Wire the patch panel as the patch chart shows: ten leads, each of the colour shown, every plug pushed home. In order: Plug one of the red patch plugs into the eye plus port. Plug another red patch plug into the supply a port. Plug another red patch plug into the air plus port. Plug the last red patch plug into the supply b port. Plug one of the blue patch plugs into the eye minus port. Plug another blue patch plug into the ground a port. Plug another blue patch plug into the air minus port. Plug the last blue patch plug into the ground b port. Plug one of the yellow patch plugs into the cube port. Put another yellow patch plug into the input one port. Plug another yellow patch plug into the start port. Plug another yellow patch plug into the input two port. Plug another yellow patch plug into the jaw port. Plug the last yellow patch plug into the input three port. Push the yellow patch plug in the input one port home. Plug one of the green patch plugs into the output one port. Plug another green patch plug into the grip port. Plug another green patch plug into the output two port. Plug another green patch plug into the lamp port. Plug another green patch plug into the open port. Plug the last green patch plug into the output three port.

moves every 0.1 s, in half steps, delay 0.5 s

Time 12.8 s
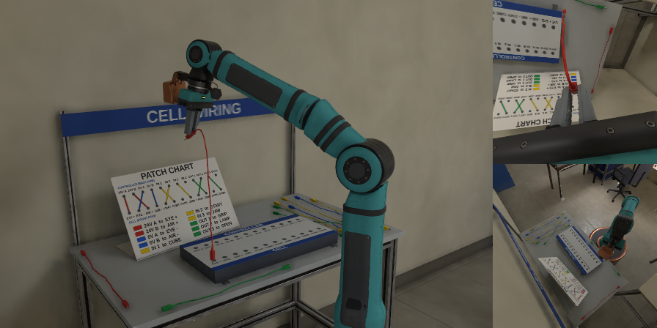C514 R451561592477597503445490417011

R579498544489572495500
R584498547487578494500
R584498547489580495500
R584498547488580497500
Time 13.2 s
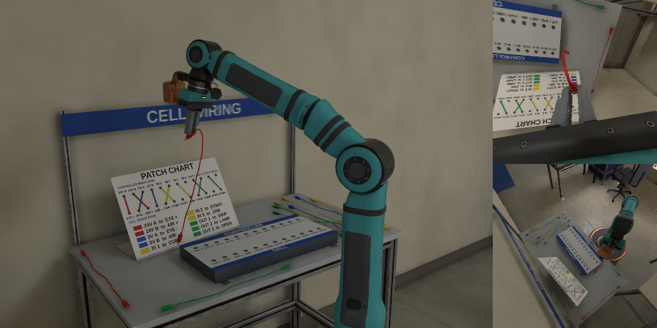C514 R452562592477597504443489419011

R582498546488582497500
R582498546487582499500
R579498546487580502500
R581498548487580502500
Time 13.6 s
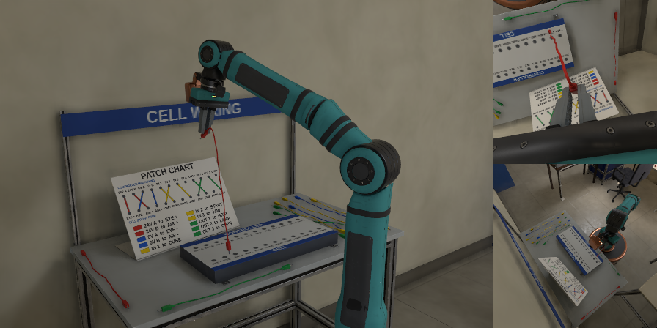C514 R466562601482598505411486457011

R582498546488580504500
R582498546488580504500
R580496545487580506500
R582496546487580506500
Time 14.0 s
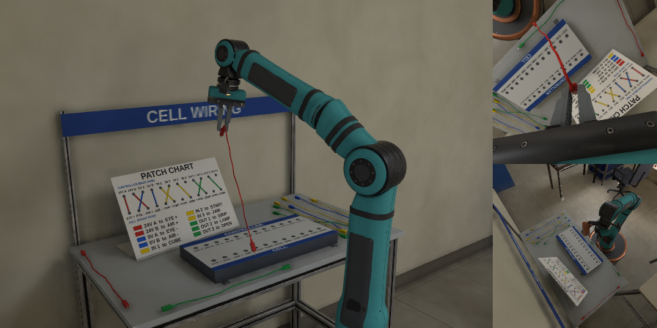C514 R478562608484599505401484497011

R582496546489580507500
R583496544488580509500
R585496545488580509500
R587496546487580510500
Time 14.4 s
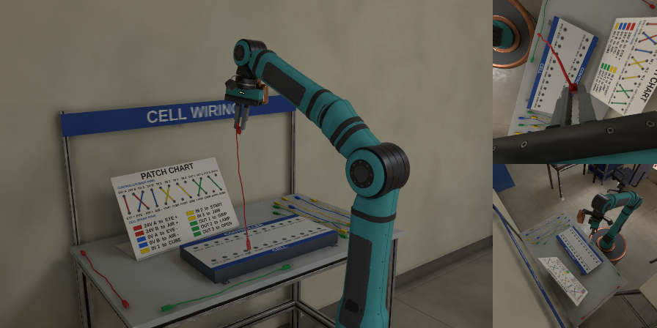C514 R493562617483598505414483549011

R587496546487580510500
R589496546485580512500
R591496547487578513500
R594494549488578516500
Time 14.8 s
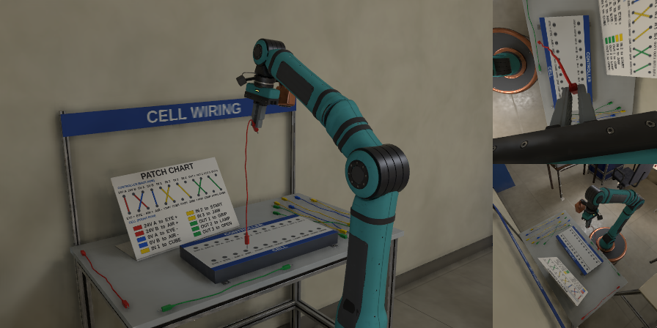C514 R505562624480598506442484580011

R598494551488578516500
R602494551490576517500
R597494548491564515500
R586494543492552514500
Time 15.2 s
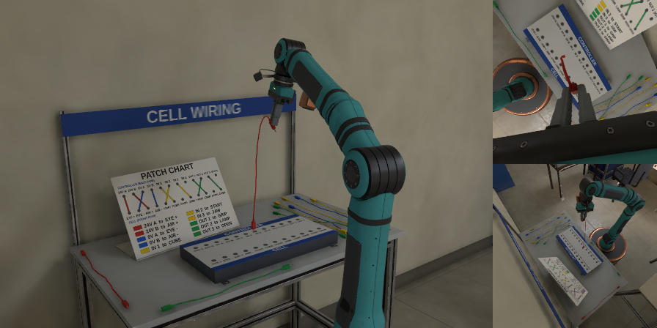C514 R521561634475597508491490599011

R558496528495532509500
R531498514
hold
hold
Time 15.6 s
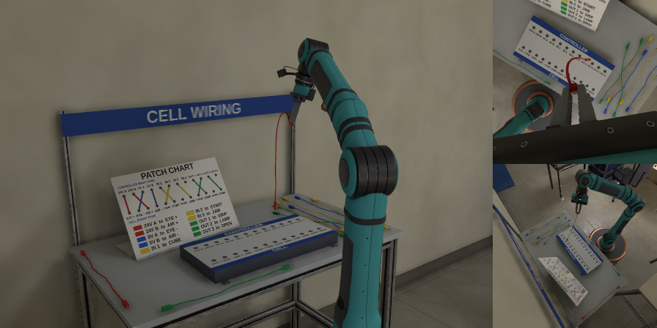C514 R536561641471595512529497596011

hold
hold
hold
hold
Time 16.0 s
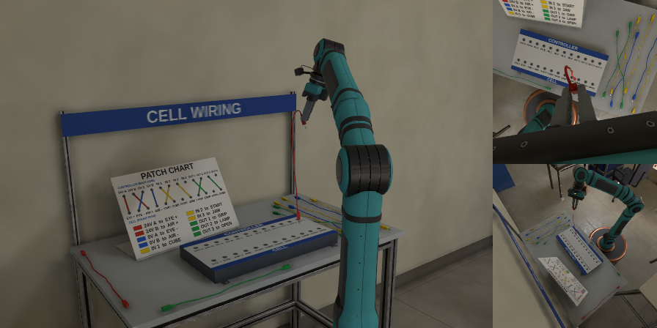C514 R543560645469594514542500591011

R498496496
hold
hold
hold
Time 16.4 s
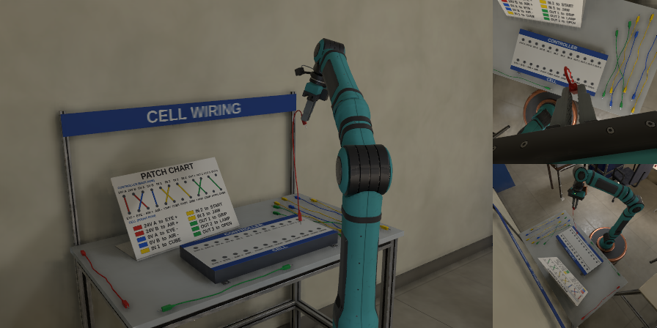C514 R543560645469594514542500591011

hold
hold
hold
hold
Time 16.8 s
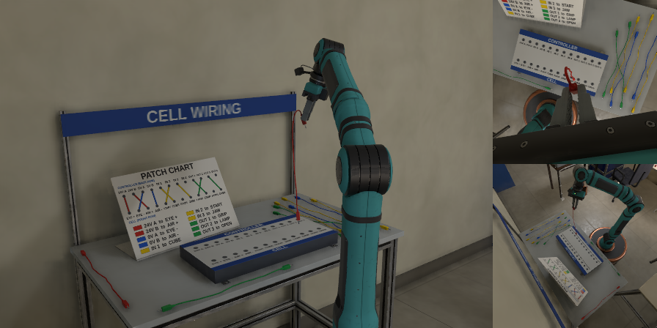C514 R543560645469594514542500591011

hold
hold
hold
hold
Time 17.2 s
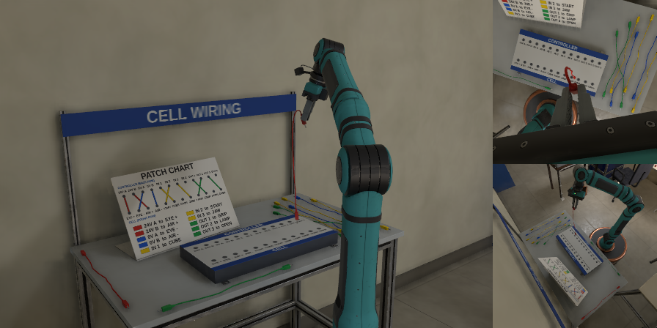C514 R543560645469594514542500591011

hold
hold
hold
hold
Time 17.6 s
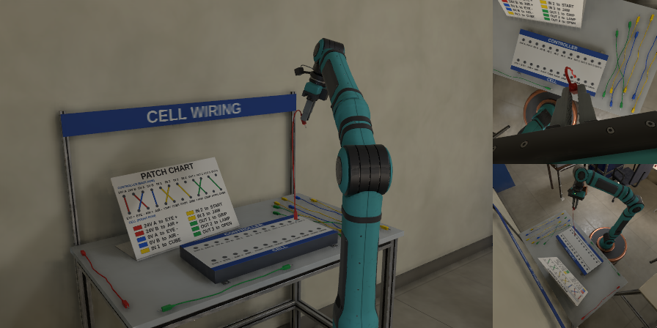C514 R543560645469594514542500591011

hold
hold
hold
hold
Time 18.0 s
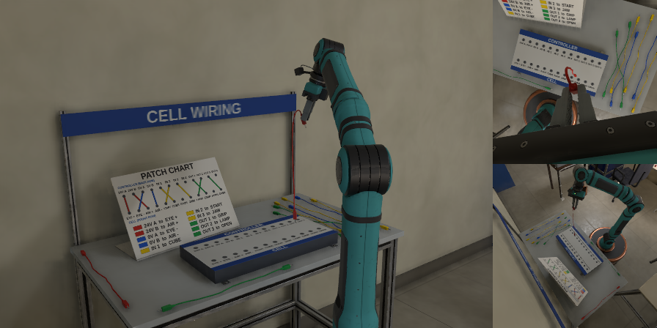C514 R543560645469594514542500591011

hold
R492528490500504500500
R480560483498506499500
R462592470498508499500
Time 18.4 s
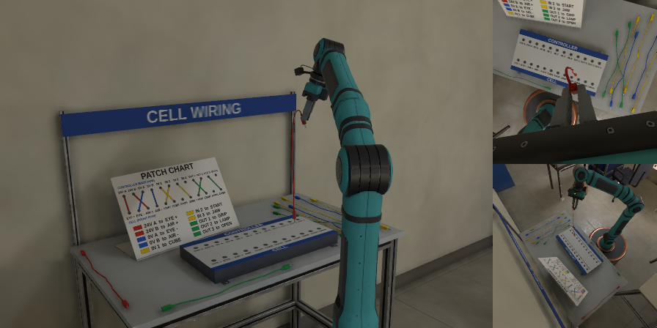C514 R543560645469594514542500591011

R447606460498508499500
R426606448502508501500
R412598437504506505500
R399586431506504509500
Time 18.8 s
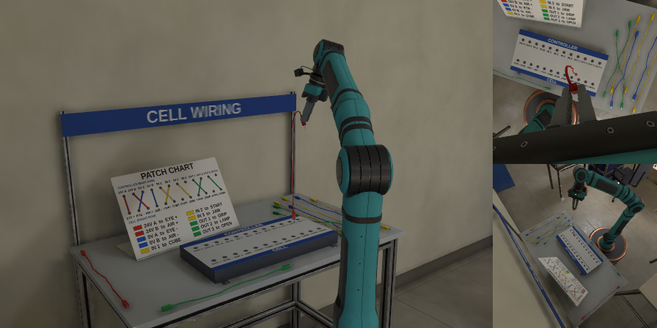C514 R542564645469594514544500590011

R394580428507504511500
R395582431509502512500
R396586432509502515500
R398590433509500515500
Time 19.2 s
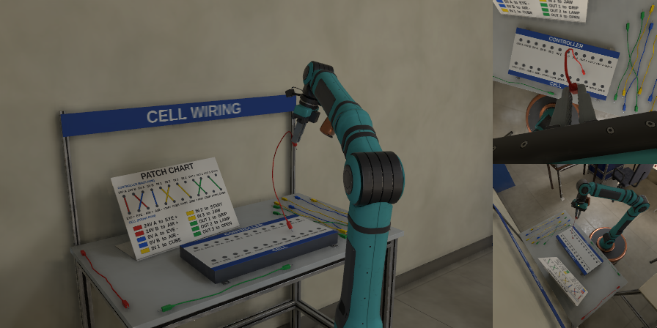C514 R529584636469594517548500588011

R401594436508500517500
R403596440508498517500
R404600443507498516500
R407604445508498514500
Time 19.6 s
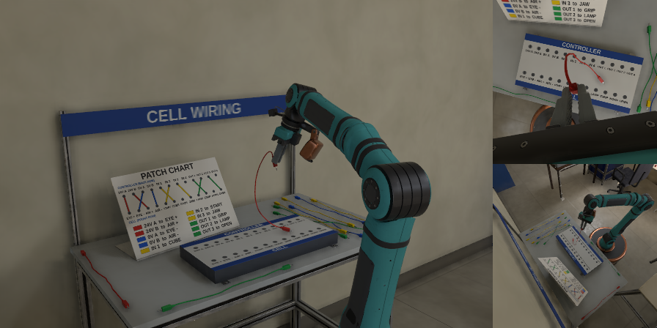C514 R511599624463590522550499587011

R410608444508498514500
R411602438508496514500
R411596427505492515500
R412586413505490515500
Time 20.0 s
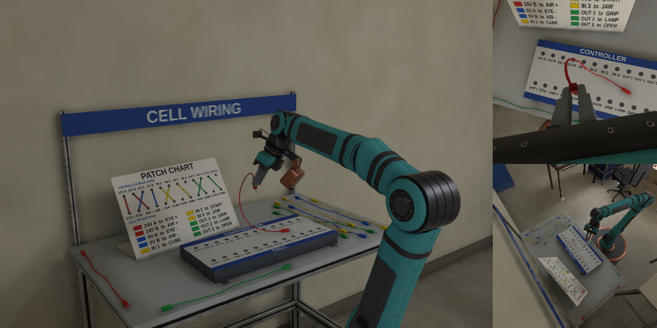C514 R496613616457586525549499587011

R418578408503488514500
R433576419503490511500
R448576435502492508500
R467570458
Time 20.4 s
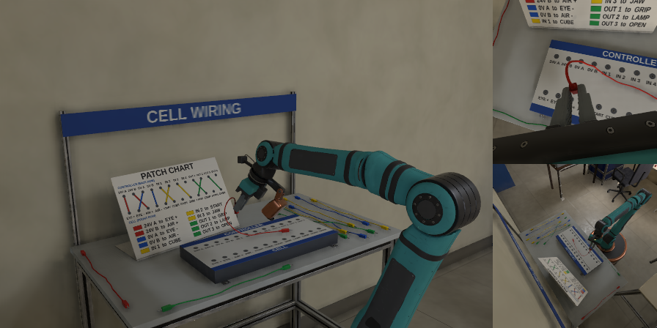C514 R479633604449581528547499588011

R482558475
R491536488
hold
hold
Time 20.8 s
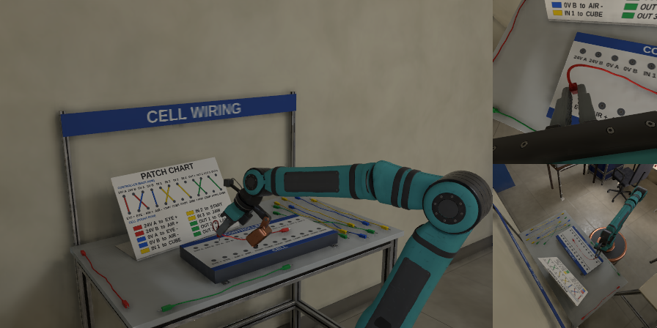C514 R468647591443577527543500590011

hold
hold
hold
R500498500502500501500
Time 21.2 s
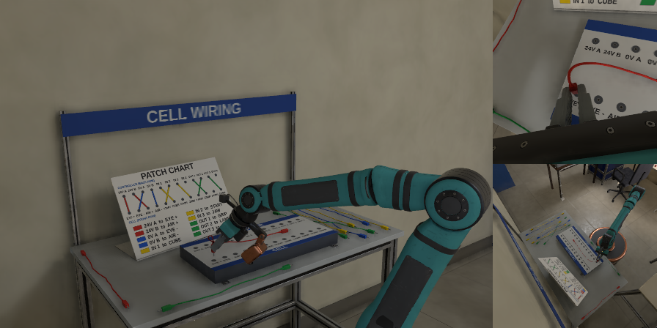C514 R467653589442577527542500591011

R502498501
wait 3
R501506498
R503516499
R503520499
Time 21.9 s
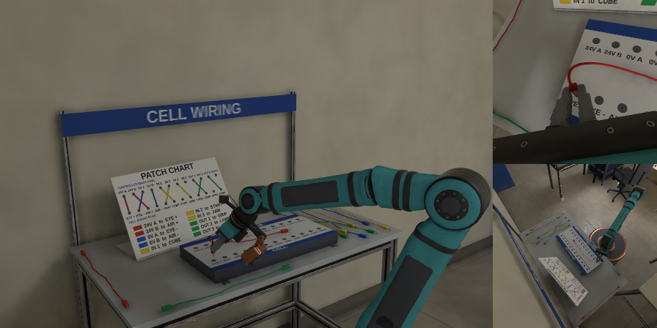C514 R467653589442577527542500591011

R502518501
R500514500
R501512498
R501510498
hold
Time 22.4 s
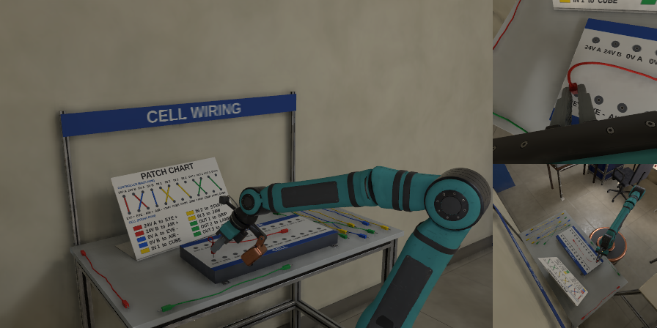C514 R467655589442577527542500591011

hold
hold
hold
R501506498
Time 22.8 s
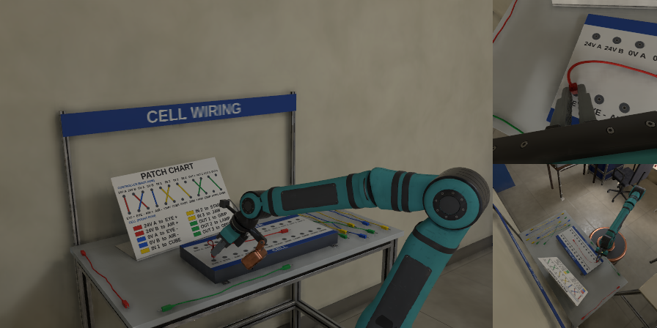C514 R467657589441576527542500591011

R501512498
R501516498
R500518500
R500516500
hold
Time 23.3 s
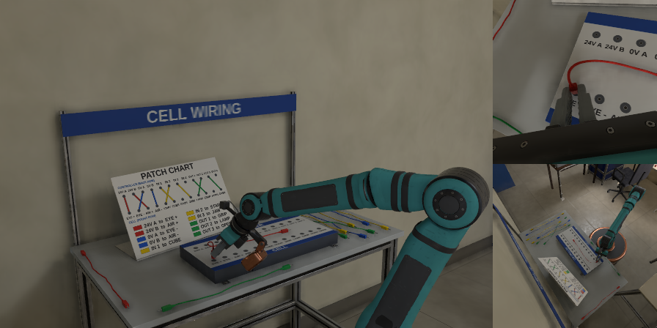C514 R467658589442576527542500591011

hold
R500502500
R500496500
hold
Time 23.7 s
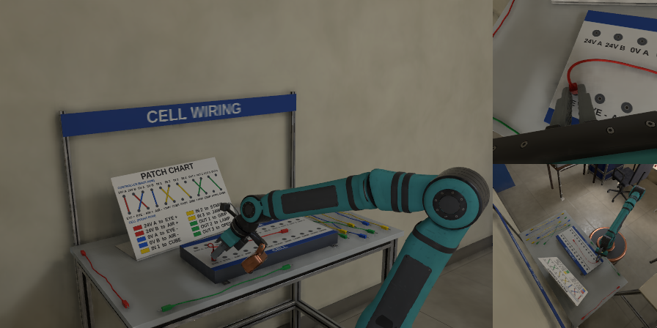C514 R467660589441576528542500591011

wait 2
R503496499500500500514
R503498499500500500512
R501500498
hold
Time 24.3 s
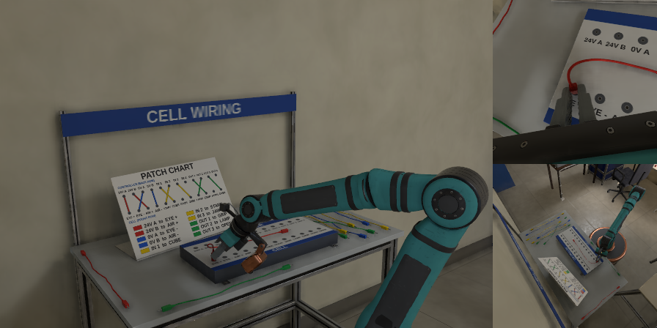C514 R467660589442577527542500591011

hold
hold
hold
hold
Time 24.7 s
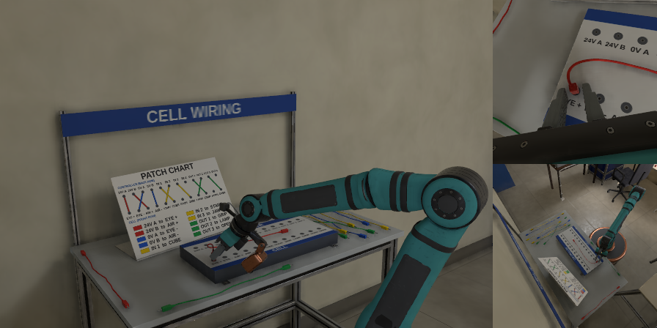C514 R467659589442577527542500591023

R510478495
R522456490
R532428489497494493500
R537412493493486481500
R537410504489474468500
R538418514488464455500
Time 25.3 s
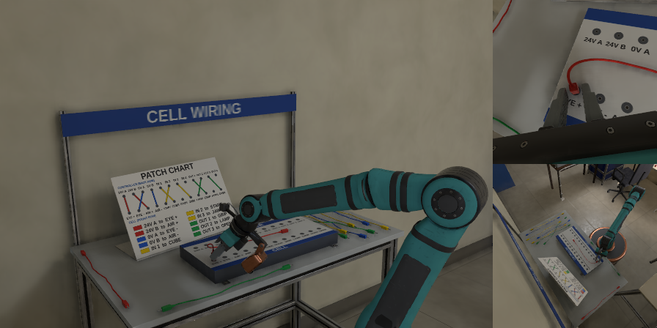C514 R467659589442577527542500591023

R539434529490456447500
R541450537492452444500
R543464545495450443500
R545474549498450442500
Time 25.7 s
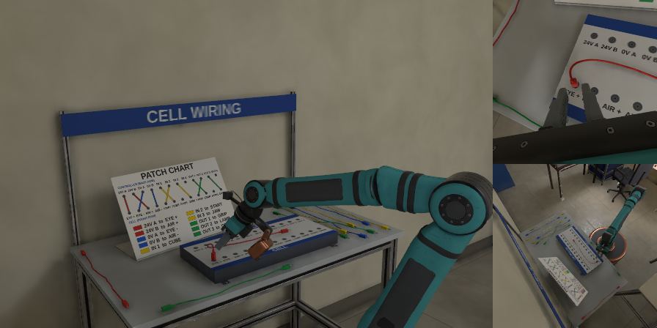C514 R473646588447582521536500593023

R547482553501448442500
R549488554505448442500
R550492556510448442500
R550496556513448445500
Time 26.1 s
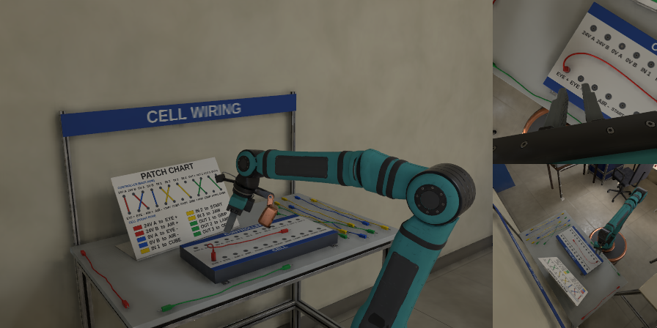C514 R480636594475597505506496600023

R549498561517448445500
R549502565519448446500
R549504570523448448500
R547506569525450452500
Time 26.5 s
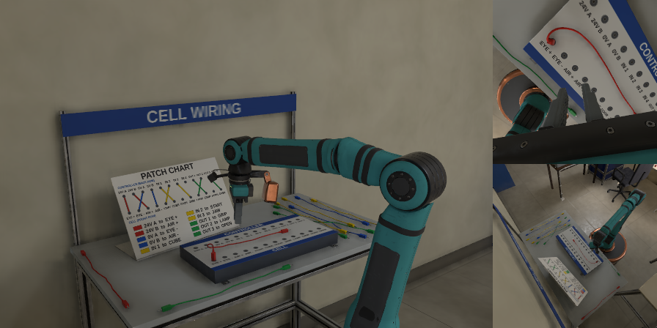C514 R488634604506600506475496597023

R544508567525456459500
R537510558523466467500
R524508541515478479500
hold
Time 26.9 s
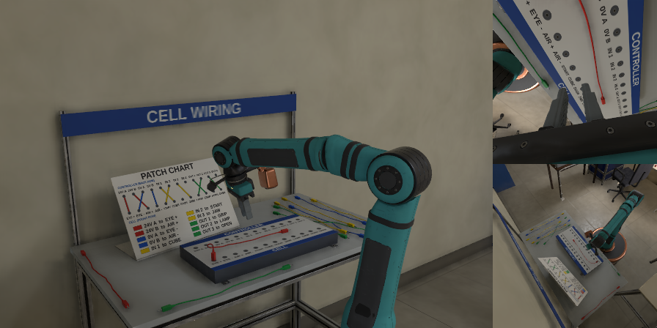C514 R495635613528594519449498586023

hold
hold
R503498499501500498500
hold
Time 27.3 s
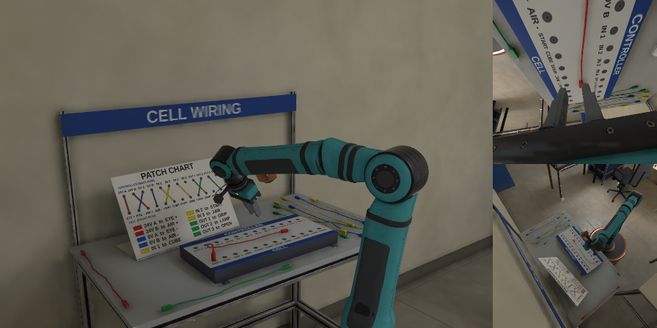C514 R502637624541583539431500573023

hold
R520512517506506494500
R540528534512514488500
R563546558518524478500
R577556569522528471500
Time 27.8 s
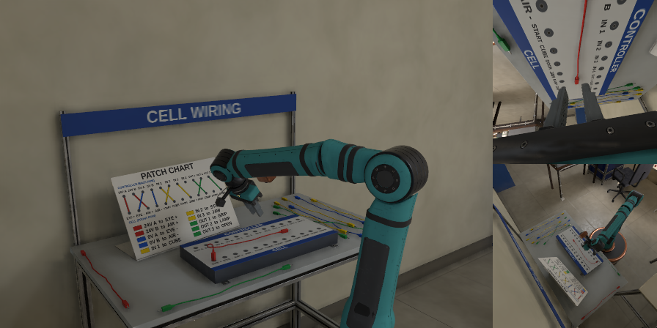C514 R502637624541582540431500572023

R587560577525528466500
R586562574524526465500
R573564561521520470500
R554564545515514476500
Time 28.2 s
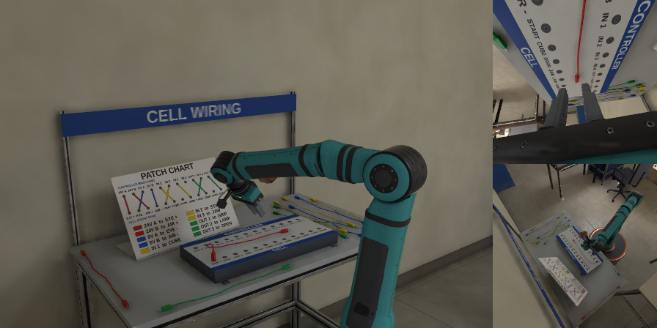C514 R506640628546579541434500575023

R536558525
R522546514
R511528505
hold
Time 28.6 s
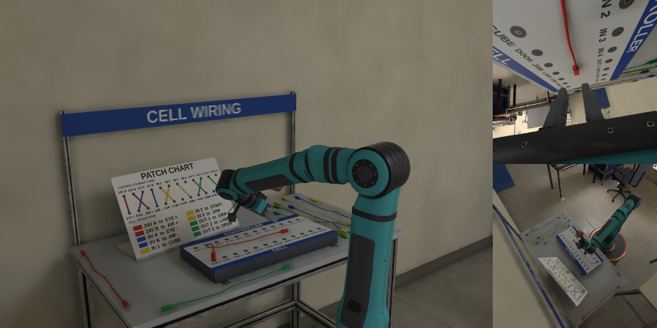C514 R521651642568561541448500585023

hold
R501500498
hold
hold
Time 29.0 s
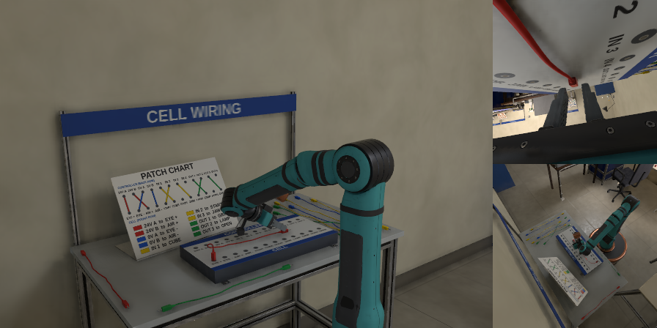C514 R525660645573555541451500587023

R501498498500500500477
hold
hold
hold
hold
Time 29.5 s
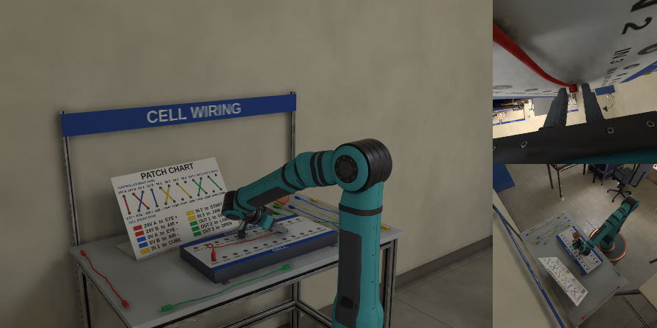C514 R525661646573555541451500587023

hold
R498478496499504502500
R491454492498508508500
R478426486493514519500
R461406479488516530500
R439392469483518543500
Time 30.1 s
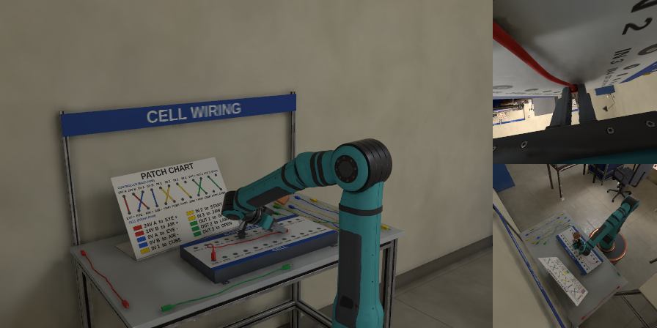C514 R525661645573555541451500587011

R420386462478518555500
R405384456476518565500
R395384454477516572500
R387388451477512575500
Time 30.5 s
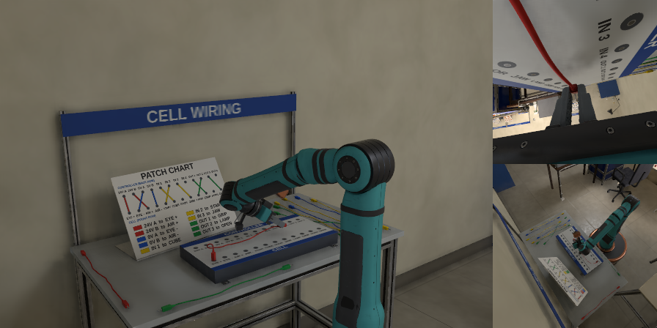C514 R522651644570563534456499590011

R379394449478508578500
R366414443479506581500
R353434438479504581500
R343458431478502578500
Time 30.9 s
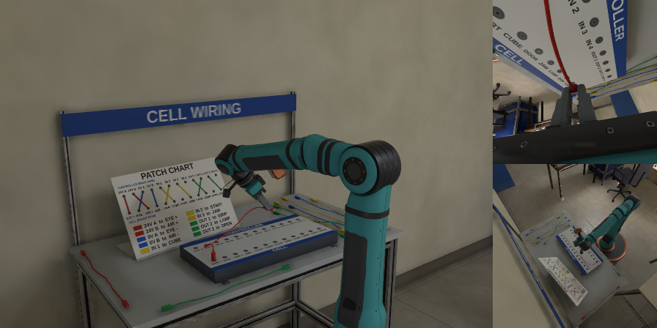C514 R505630636542589517468497595011

R336476430477500575500
R336490430478500571500
R344504432479502565500
R374542446482504552500
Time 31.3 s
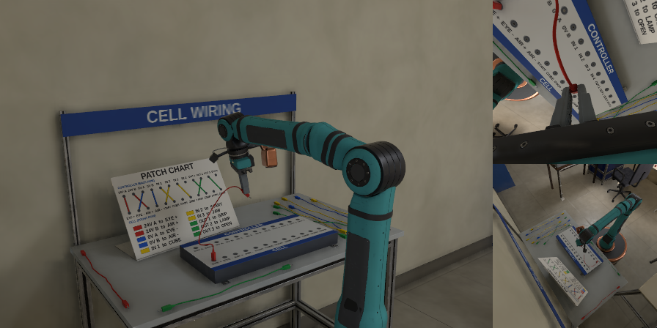C514 R483616626499600504472496596011

R412584464486506538500
R456622487489506526500
R491640504493508515500
R511638509496510510500
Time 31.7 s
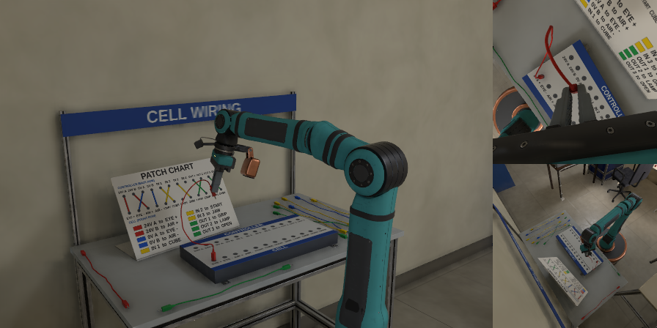C514 R456615615462592492474497596011

R515624509499510506500
R513598506501508503500
R510574504501506503500
R506544501
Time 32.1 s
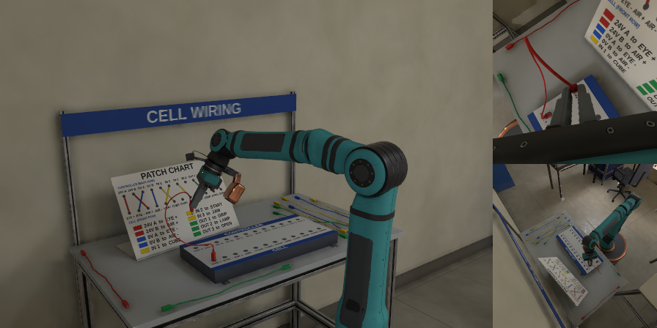C514 R448635613448585488477500597011

R504520500500502500500
hold
hold
hold
